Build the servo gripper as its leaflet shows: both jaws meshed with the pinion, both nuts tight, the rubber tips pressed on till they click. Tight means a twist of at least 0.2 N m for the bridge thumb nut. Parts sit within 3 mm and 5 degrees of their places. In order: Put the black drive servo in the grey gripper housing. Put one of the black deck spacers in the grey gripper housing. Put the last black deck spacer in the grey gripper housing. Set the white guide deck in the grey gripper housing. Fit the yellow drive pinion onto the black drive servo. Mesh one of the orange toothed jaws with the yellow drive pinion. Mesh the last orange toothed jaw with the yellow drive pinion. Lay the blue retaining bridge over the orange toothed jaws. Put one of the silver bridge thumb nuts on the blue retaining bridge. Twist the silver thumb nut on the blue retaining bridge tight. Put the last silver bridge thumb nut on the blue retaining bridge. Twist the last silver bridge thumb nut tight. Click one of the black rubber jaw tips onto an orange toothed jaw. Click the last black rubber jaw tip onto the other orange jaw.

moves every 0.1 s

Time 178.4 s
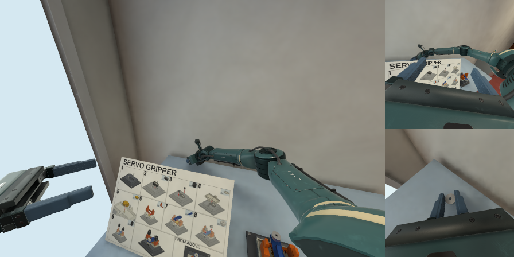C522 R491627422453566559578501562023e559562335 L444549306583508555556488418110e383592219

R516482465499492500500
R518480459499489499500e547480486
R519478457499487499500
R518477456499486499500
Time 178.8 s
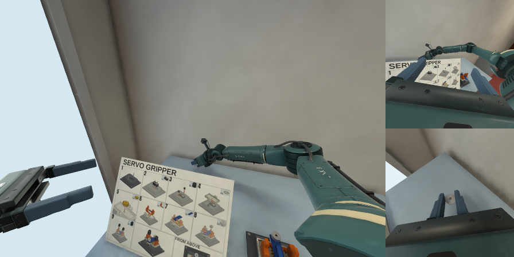C522 R499618406445567551568500573023e579555330 L444549306583508555556488418110e383592219

R519478455499486499500
R519477456499486499500
R518477456499486499500
R518478457499486499500
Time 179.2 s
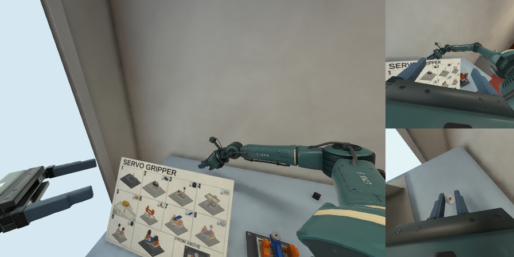C522 R507608387438568538552500585023e596550318 L444549306583508555556488418110e383592219

R519479458499486500500
R518480459499487500500
R517482461499488499500
R516485465500490499500
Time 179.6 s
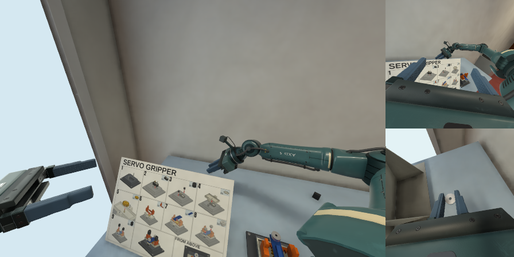C522 R515599369432569525535500594023e607548306 L444549306583508555556488418110e383592219

R513489471500493500500
R509494479499496500500
R505498489
R502499497500499500500
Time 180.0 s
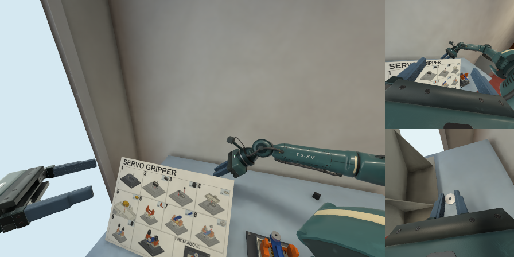C522 R520596360431569520529500596023e612546298 L444549306583508555556488418110e383592219

R500500499
hold
hold
B496498500
B489494500
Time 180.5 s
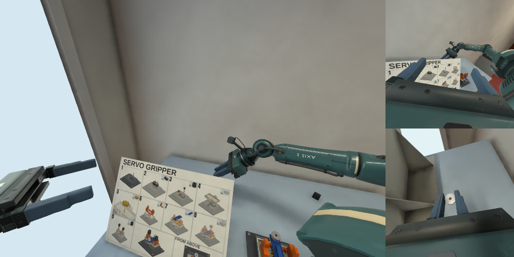C522 R520596360431569520528500596023e612546298 L444549306583508555556488418110e383592219

B481489500
B474484500
B467480500
B460477500
